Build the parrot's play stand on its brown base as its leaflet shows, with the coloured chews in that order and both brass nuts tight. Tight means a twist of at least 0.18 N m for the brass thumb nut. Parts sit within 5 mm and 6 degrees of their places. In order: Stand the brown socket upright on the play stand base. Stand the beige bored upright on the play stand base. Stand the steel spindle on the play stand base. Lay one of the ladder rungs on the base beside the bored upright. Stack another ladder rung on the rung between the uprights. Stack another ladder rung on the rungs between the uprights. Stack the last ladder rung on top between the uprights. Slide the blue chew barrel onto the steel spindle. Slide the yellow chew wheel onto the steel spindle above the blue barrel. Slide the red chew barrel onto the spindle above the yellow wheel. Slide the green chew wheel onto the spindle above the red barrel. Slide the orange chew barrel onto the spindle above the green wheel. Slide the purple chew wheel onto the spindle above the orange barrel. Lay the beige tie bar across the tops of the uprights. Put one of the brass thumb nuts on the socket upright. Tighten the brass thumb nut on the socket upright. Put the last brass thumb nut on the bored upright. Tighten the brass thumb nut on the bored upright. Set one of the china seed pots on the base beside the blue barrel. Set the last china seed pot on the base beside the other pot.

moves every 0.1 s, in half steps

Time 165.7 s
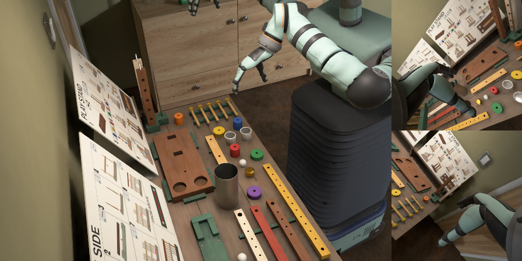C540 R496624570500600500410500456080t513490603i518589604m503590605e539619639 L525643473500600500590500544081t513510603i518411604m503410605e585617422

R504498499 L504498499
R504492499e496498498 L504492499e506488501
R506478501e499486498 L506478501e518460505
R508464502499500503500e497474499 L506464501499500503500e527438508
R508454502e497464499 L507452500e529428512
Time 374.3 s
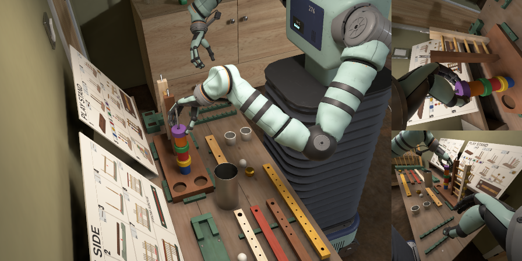C540 R493665549542582461432500427047t513509605i518568605m503570605e530624645 L472663455460582460573502432036t513488604i517440605m503438605e562657421

hold
R504506473505504504500t500499500i499502500m500501500 L503500498t500492500i500503500m500504499
R506516445512510507500 Lt500497500i500501500m500501500
R508524420516514509500i500502500e446548452 Lt500501500i500499500m500499500
R508528405517518510500e440576429 L501498497i500499500m500499500
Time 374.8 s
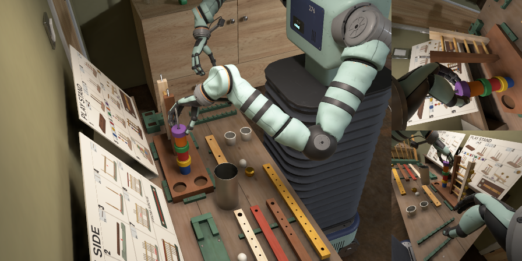C540 R494669539537586465428503431049t513509605i517570605m503570605e523629639 L472664455460582460573502432038t512489604i517440605m503437606e562657421

R508530398518520512500e439586409 Lt501502500i500498500m500498500
R509530395519520514500e441582390 L506496501t500502500i500497500m500497500
R511530394519520514500e448574376 L516482513t500505500i500492500m500493500
R512530396519520514500 L530470523t500507500i500489500m500490500
R512530396520520515500 L542466527503498501500t500504500i500491500
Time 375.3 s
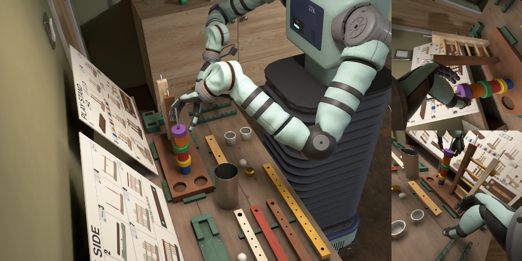C540 R496679511522594476416505446049t513508605i518571605m503570605e509650609 L475661458460582460573502432050t512494604i518432605m503430606e562656422

R512532396519518514500 L548468521506498498500i500494500
R512532396519518514500 L553480500512494497500
R512534396519520514500 L559494480518490495500
R513532397519518514500 L569502463524488493500
R513532402518516512500 L580504454529486493500
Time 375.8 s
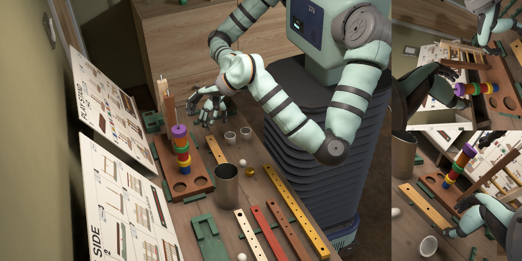C540 R498689484507599491408503462049t513508605i518571605m503570605e508658570 L490657456465588469578509438057t512496604i518426605m503426606e571658417

R512534417517514510500 L585506450532484493500e598516470
R507538439513512508500 L585508450532484493500e604514476
R505544465506508506500 L585508450530484492500e611508478
R503544486 L586508452530484492500e616502487
R502528499 L586508452530484492500e620498496
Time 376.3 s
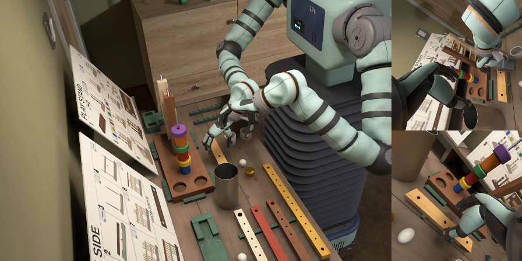C540 R499700469500600500404500471049t513508605i518571605m503570605e514658551 L513660443473596492587520455057t512496604i518426605m503426606e601661411

L585510450530484492500e621496508
L586510449533484492500e619494519
L586508449532484493500e613490528
L584510449530484492500e602488533
L579510452529486493500e589486536
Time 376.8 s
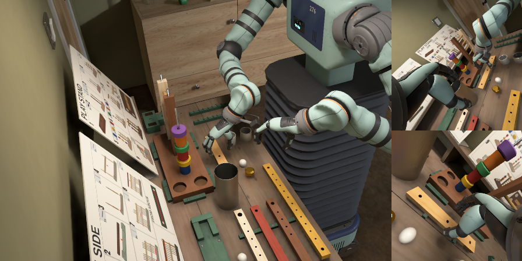C540 R499702469500600500404500470049t513508605i518571605m503570605e514658551 L537663430479596518593525475057t512496604i518426605m503426606e632660417

L566508463524488493500e570486532
L550504474518490495500
L526500485
L509498496502498499500
hold
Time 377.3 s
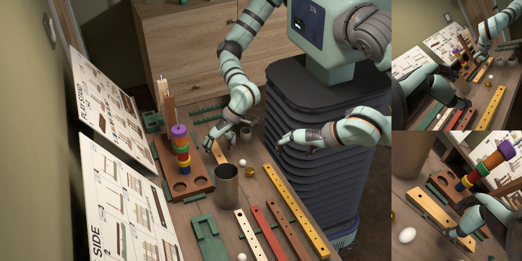C540 R499702469500600500404500470049t513508605i518571605m503570605e514658551 L548665424480593530596525485057t512496604i518426605m503426606e643657423

L501498502
hold
hold
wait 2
L501496504
R499498503 L499498506
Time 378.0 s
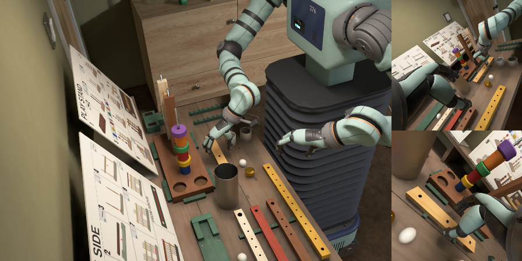C540 R499702469500600500404500470049t513508605i518571605m503570605e514658551 L548665424480593530596525485057t512496604i518426605m503426606e643657423

L501498504
hold
hold
R502506503t500503500i500497500m500497500
R501518504t500505500i500495500m500495500
R499522503501500502500i500495500m500495500
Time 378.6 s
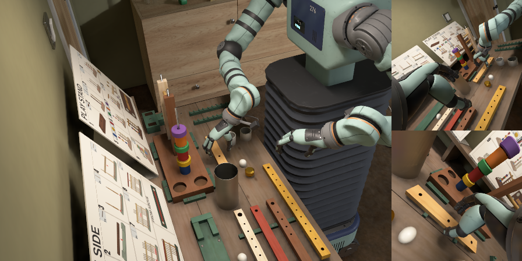C540 R499704469500600500404500471045t513511605i518568605m503568606e515658551 L548665424480593530596525485057t512496604i518426605m503426606e643657423

R499522503t500504500i500495500m500495500
R499522503t500504500i500495500m500495500
R499520503t500504500i500495500m500494500
R499510503t500504500i500495500m500494500e496498498
R502500503t500504500i500495500m500494500e494496499
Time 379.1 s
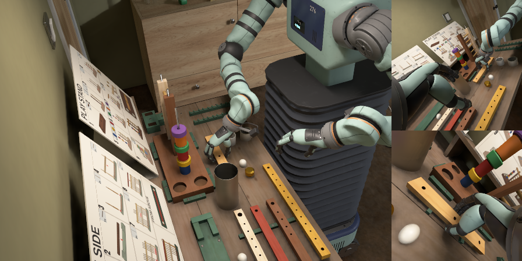C540 R498710469499600501404500471031t513516605i518561605m503560606e515658551 L548665424480593530596525485057t512496604i518426605m503426606e643657423

Rt500505500i500495500m500494500
Rt500500499i500495500m500499500
Rt500502499i500499500m500498499
Rt500507498i500498499m500497498
Rt501513498i499495498m501496498
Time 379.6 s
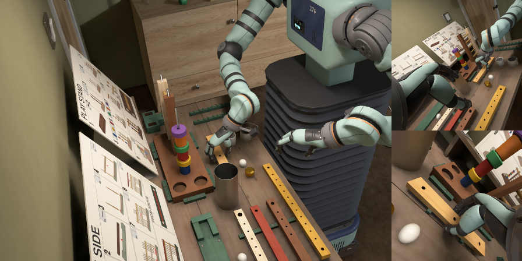C540 R499710469500600501404500471027t513517604i518557606m503557606e515658551 L548665424480593530596525485057t512496604i518426605m503426606e643657423

R501494502t501514497i499493498m501495498
R501474502
R499450503
R498432504t500512498
R495422503e488486496
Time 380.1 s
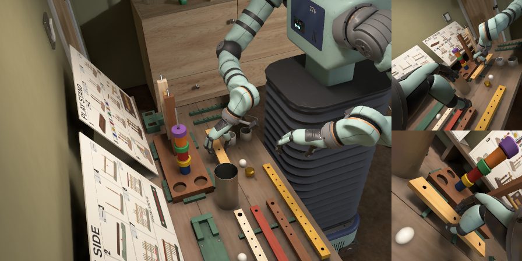C540 R498703469500600500404500471025t513519604i517557605m504557605e514658551 L548665424480593530596525485057t512496604i518426605m503426606e643657423

R488414503e484480494
R479408505e483476492
R473402506e482474491
R471398507e481470486
R470398508e471454488
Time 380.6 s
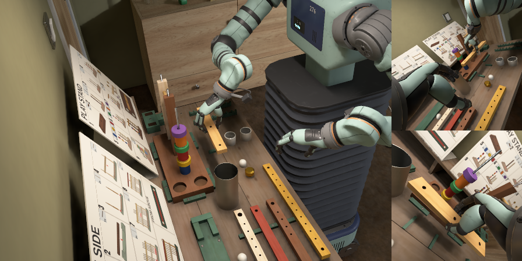C540 R492676470500600500404500470025t513519604i517557605m504557605e509651550 L548665424480593530596525485057t512496604i518426605m503426606e643657423

R468398507e452426494
R470398506e443402498
R468398507e445388504
R467404508e457396505
R461412510
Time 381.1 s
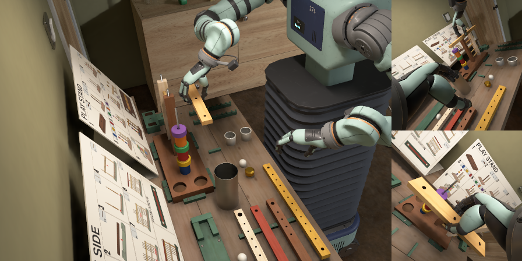C540 R484651471499600500404500471025t513519604i517557605m504557605e496626550 L548665424480593530596525485057t512496604i518426605m503426606e643657423

R447428511
R436442512
R434460513
R443476512
R461498510
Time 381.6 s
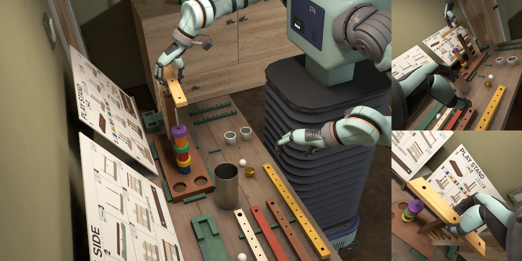C540 R467636474500600501404501471025t513519604i517557605m504557605e493617551 L548665424480593530596525485057t512496604i518426605m503426606e643657423

R478514507
R492512506
hold
R502498503
hold
hold
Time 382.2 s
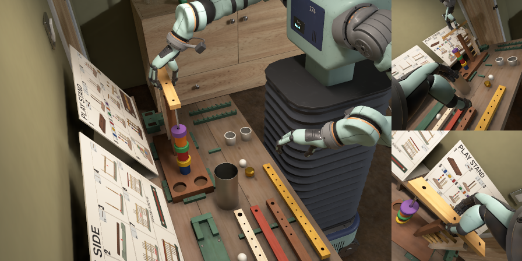C540 R464638474500600501404500471025t513519604i517557605m504557605e493619552 L548665424480593530596525485057t512496604i518426605m503426606e643657423

R502500503500498500500
R502502503499496498500
R502506503
R502510503500498500500
hold
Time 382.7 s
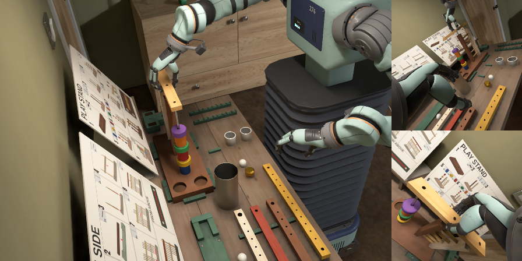C540 R464640474500600500405500469025t513519604i517557605m504557605e493620553 L548665424480593530596525485057t512496604i518426605m503426606e643657423

hold
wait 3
R501498502
hold
R501500502i501493498m499496499
R501504502
